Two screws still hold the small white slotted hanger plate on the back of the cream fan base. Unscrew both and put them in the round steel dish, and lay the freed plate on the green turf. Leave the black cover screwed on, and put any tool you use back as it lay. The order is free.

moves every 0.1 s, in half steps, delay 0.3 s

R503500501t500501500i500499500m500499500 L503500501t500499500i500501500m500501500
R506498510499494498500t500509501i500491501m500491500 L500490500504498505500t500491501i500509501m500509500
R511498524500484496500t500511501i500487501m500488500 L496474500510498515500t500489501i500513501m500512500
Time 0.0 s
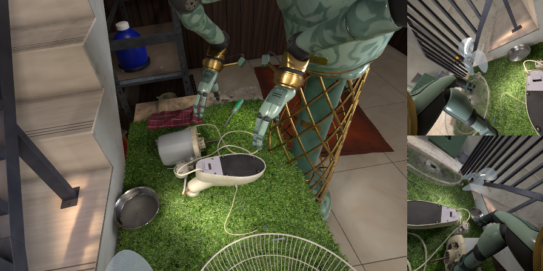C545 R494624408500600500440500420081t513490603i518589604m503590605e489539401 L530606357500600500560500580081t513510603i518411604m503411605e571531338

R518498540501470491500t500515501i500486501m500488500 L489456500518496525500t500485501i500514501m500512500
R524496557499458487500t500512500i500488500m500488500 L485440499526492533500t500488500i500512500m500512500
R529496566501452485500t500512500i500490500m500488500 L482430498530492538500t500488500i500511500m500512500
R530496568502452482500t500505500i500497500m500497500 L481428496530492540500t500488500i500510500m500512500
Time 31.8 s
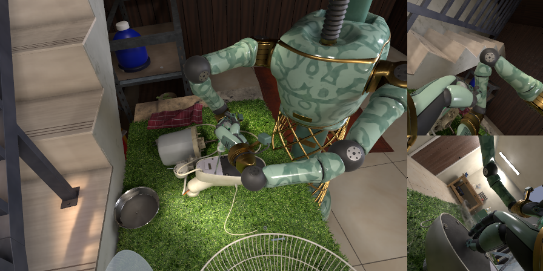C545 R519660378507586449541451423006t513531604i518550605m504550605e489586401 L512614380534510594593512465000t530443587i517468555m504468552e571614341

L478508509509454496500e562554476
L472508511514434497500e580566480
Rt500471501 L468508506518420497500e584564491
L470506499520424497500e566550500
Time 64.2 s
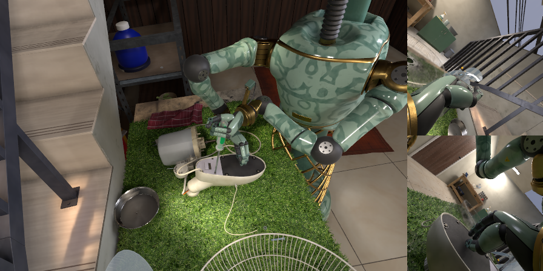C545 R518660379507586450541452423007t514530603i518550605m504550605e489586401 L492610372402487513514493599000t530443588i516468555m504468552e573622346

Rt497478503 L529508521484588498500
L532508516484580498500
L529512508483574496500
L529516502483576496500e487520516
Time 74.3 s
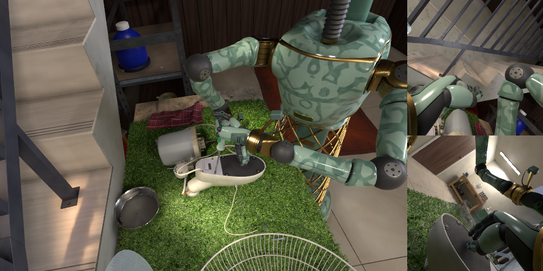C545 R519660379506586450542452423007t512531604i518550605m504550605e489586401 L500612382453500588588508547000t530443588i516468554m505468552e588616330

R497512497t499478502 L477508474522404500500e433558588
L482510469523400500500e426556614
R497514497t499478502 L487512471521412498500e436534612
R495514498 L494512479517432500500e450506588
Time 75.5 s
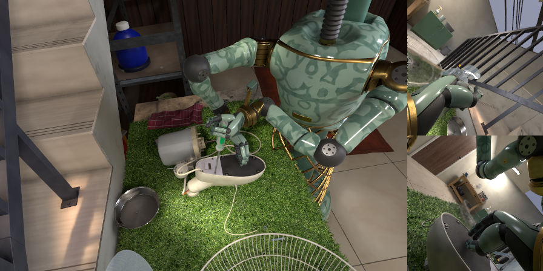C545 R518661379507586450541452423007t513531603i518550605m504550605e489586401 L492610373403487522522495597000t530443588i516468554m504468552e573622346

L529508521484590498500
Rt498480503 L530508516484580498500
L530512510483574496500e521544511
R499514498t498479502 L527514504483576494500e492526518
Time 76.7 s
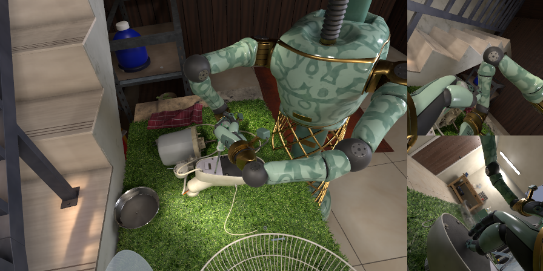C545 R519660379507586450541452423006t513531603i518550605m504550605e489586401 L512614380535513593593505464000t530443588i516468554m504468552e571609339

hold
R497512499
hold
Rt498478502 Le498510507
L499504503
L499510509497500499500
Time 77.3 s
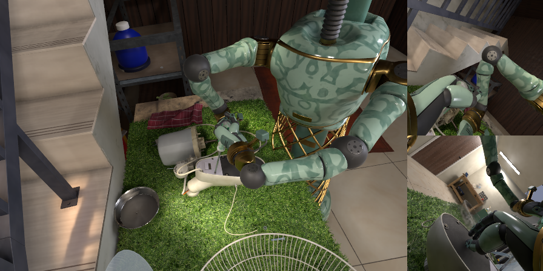C545 R519660379507586450541452423007t513530604i518550605m504550605e489586401 L512614380535513593593506464000t530443588i516468554m504468552e571609339

L494512511499492498500
L487512511504472499500
L478510510510448498500
R496514500t498480503 L469508508516428496500e578552470
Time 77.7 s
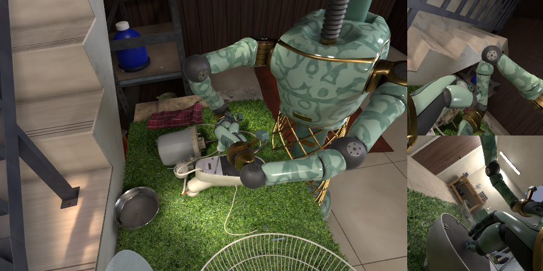C545 R519660379506586450542452423008t513530603i518550605m504550605e489586401 L512614380534514593593506465000t530443588i516468554m504468552e572611339

L466508507518418497500e572554485
Rt499481503 L467506504519422499500
R493514498t500481503 L467502498522430500500
L474502493522436502500
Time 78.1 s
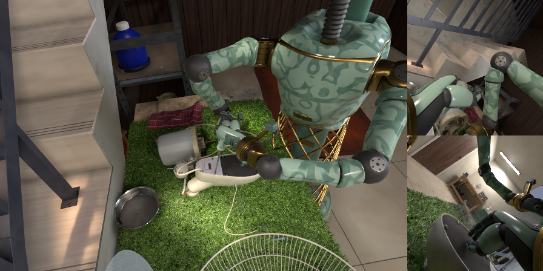C545 R519660379506586449542452423008t512530603i518550605m504550605e489586401 L506614383492509599599508507000t530443588i516468554m505468552e587620332

L477504491520430503500e468476506
L475506486520418501500
Rt499480503 L472508478521408498500
L474508471523402498500
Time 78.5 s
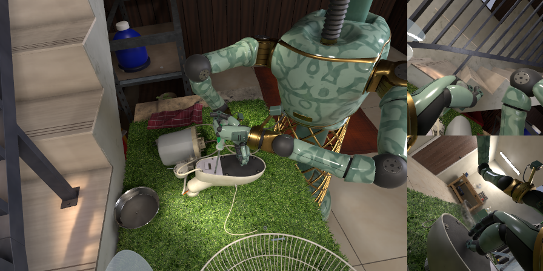C545 R519660379506586450542452423006t513531603i518550605m504550605e489586401 L498611381443496582582507558000t530443588i516468554m505468551e585612330

L483510468523402500500
L492510473520418501500
R495514498 L497510480515440501500e464522585
Rt500480503 L500506489509468501500
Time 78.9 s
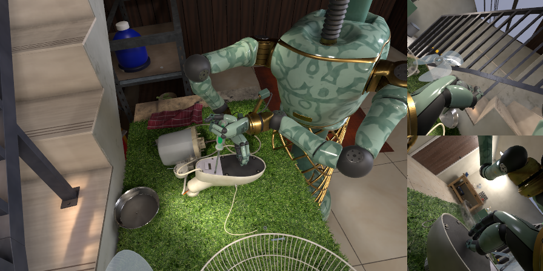C545 R519660379506586450542452423007t512531604i518550605m504550605e489586401 L492610374404487525526496597000t530443588i516468554m505468551e570620347

L503504503503498501500
R497514497 L502504512496528501500
Rt499479503 L503504520491554499500
L508506527487580499500
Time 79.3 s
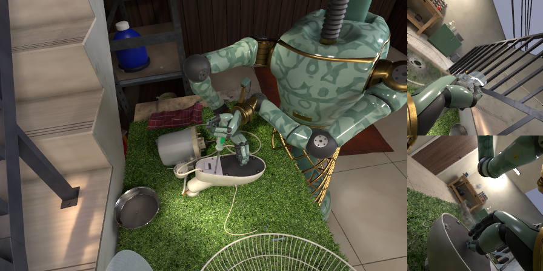C545 R518661379507586449542452423006t513531603i518550605m504550605e489586401 L491610369401487489490488599000t530443588i516468554m504468552e566622357

Rt498478503 L517506534482598498500
L527508532482600498500e578454408
L529506525484594498500e572466436
L529506521484584498500e555490464
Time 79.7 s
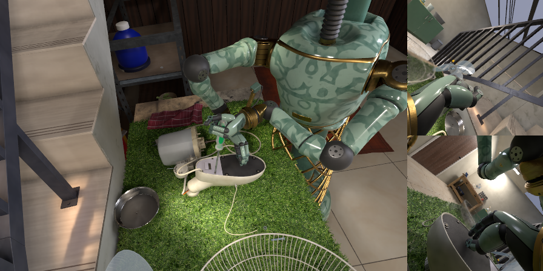C545 R518661379507586450541452423006t514532603i518550605m504550605e489586401 L492610375407488536536497593000t530443588i516468554m504468552e577617338

Rt498478503 L528508513486576497500
L526512507485570495500
R499512498t497477503 L531514503483574496500e484520519
L534512500484584498500e450476515
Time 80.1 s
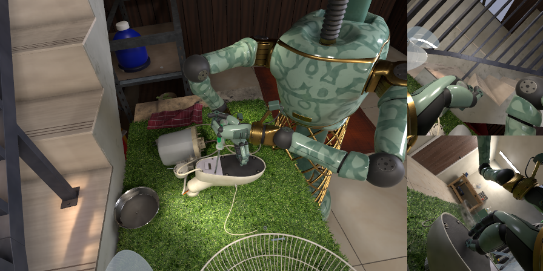C545 R518661379507586450541452423006t514531603i518550605m504550605e489586401 L499611382450497586586506550000t530443588i516468554m504468552e589616329

L528508496489584498500e425452522
L519506493490572497500
Rt499478502 L516506496491552499500
L511504500496526500500
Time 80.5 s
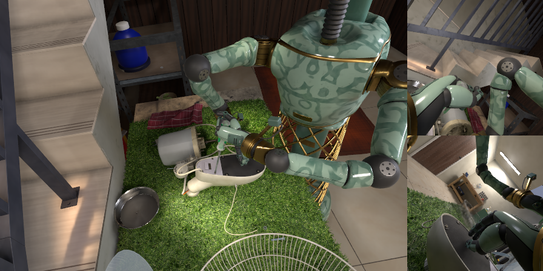C545 R519660379506586450542452423007t512530604i518550605m504550605e489586401 L508613382505510599600506494000t530443588i516468554m504468552e580613333

Rt498477502
hold
hold
hold
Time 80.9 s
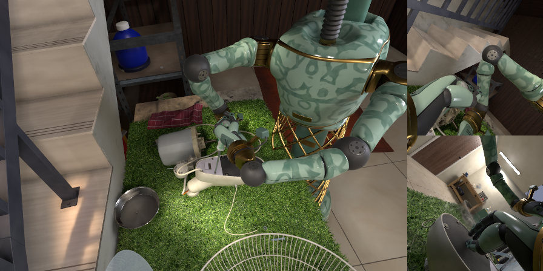C545 R519660379507586450541452423007t513531603i518550605m504550605e489586401 L512614380535514593593505464000t530443588i516468554m504468552e571608339

Le498508505
hold
Rt498478503 L500504504
L498510505
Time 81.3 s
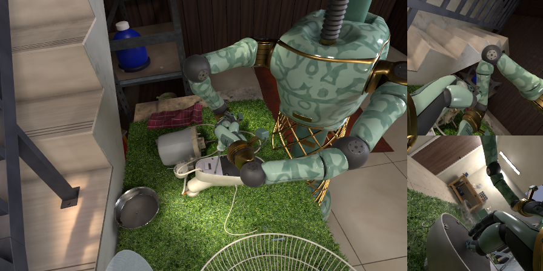C545 R519660379507586450541452423007t513530603i518550605m504550605e489586401 L512614380535514593593505464000t530443588i516468554m504468552e571609339

L493512505502490499500
Rt498479503 L485510510506466498500
L476508509512444498500
R495514498 L471508507516426498500e581560476
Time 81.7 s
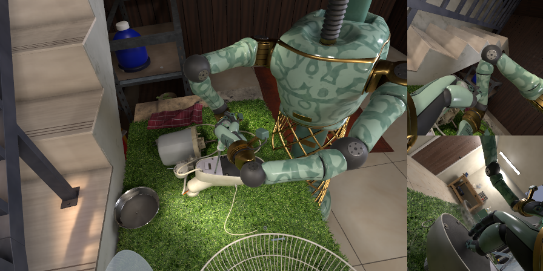C545 R519660379506586450542452423007t513530604i518550605m504550605e489586401 L512614381534514593593506465000t530443588i516468554m504468552e572610339

L465508505518416497500e570554488
L465504498521422498500
R493516498t500479502 L471502498522432502500
L474502493522434502500e482456487
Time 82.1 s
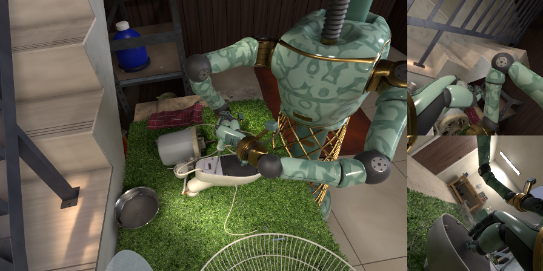C545 R519660379506586449542452423007t512530604i518550605m504550605e489586401 L506613383489508599599508511000t530443588i516468554m505468552e587619332

L473504487522426500500e462484512
Rt499478503 L475506484519416499500e445518540
R497512499 L478508481519408499500
Rt499479503 L479508474522402500500
